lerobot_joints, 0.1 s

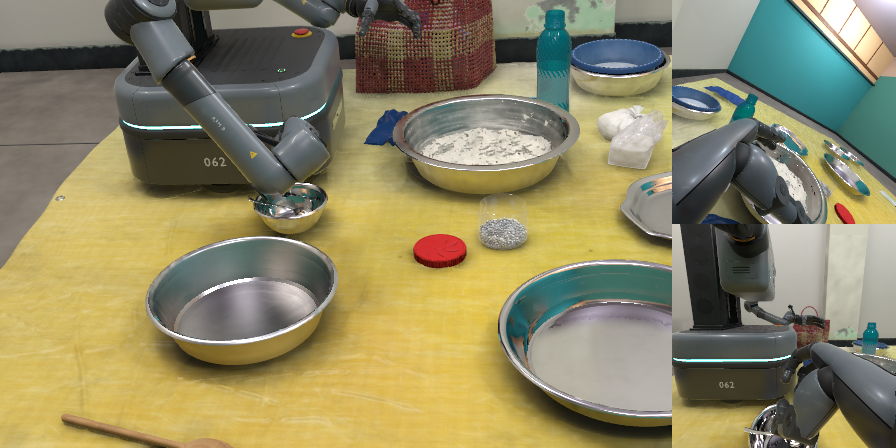R joints -27 81 -23 83 -39 94 76, 183 -390 193, -57 45 -69, 29 89 34, 10, tips 17 28 108, 26 65 109, 6 44 75, -13 40 67. L joints -41 46 -23 128 -32 14 123, 348 110 265, 17 -93 -32, -98 -15 -10, 96, tips 17 13 122, 29 -106 124, 6 -107 125, -18 -107 121. Torso joints 10. Camera 574 -1864 892, -17 85 -49, 99 14 -9
{"right_j1.pos": -27.2, "right_j2.pos": 81.5, "right_j3.pos": -22.7, "right_j4.pos": 82.5, "right_j5.pos": -38.5, "right_j6.pos": 94.4, "right_j7.pos": 75.9, "right_grip.pos": 10, "right_thumb_x.pos": 16.8, "right_thumb_y.pos": 28.0, "right_thumb_z.pos": 108.1, "right_index_x.pos": 25.6, "right_index_y.pos": 64.8, "right_index_z.pos": 108.7, "right_middle_x.pos": 5.6, "right_middle_y.pos": 43.5, "right_middle_z.pos": 75.0, "right_ring_x.pos": -13.1, "right_ring_y.pos": 40.2, "right_ring_z.pos": 66.6, "left_j1.pos": -41.0, "left_j2.pos": 46.0, "left_j3.pos": -22.7, "left_j4.pos": 128.1, "left_j5.pos": -32.4, "left_j6.pos": 13.6, "left_j7.pos": 123.4, "left_grip.pos": 100, "left_thumb_x.pos": 16.8, "left_thumb_y.pos": 12.6, "left_thumb_z.pos": 122.0, "left_index_x.pos": 29.1, "left_index_y.pos": -105.9, "left_index_z.pos": 123.5, "left_middle_x.pos": 5.6, "left_middle_y.pos": -106.9, "left_middle_z.pos": 124.6, "left_ring_x.pos": -18.0, "left_ring_y.pos": -107.0, "left_ring_z.pos": 121.0, "t1.pos": 9.8}

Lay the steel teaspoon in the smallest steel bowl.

{"right_j1.pos": -26.8, "right_j2.pos": 81.4, "right_j3.pos": -22.9, "right_j4.pos": 82.3, "right_j5.pos": -38.6, "right_j6.pos": 94.7, "right_j7.pos": 76.2, "right_grip.pos": 10, "right_thumb_x.pos": 16.8, "right_thumb_y.pos": 28.1, "right_thumb_z.pos": 108.0, "right_index_x.pos": 25.5, "right_index_y.pos": 64.9, "right_index_z.pos": 108.7, "right_middle_x.pos": 5.6, "right_middle_y.pos": 43.5, "right_middle_z.pos": 75.1, "right_ring_x.pos": -13.1, "right_ring_y.pos": 40.2, "right_ring_z.pos": 66.7, "left_j1.pos": -41.0, "left_j2.pos": 46.0, "left_j3.pos": -22.7, "left_j4.pos": 128.0, "left_j5.pos": -32.4, "left_j6.pos": 13.6, "left_j7.pos": 123.4, "left_grip.pos": 100, "left_thumb_x.pos": 16.8, "left_thumb_y.pos": 12.6, "left_thumb_z.pos": 122.0, "left_index_x.pos": 29.1, "left_index_y.pos": -105.9, "left_index_z.pos": 123.5, "left_middle_x.pos": 5.6, "left_middle_y.pos": -106.9, "left_middle_z.pos": 124.6, "left_ring_x.pos": -18.0, "left_ring_y.pos": -107.0, "left_ring_z.pos": 121.0, "t1.pos": 9.8}
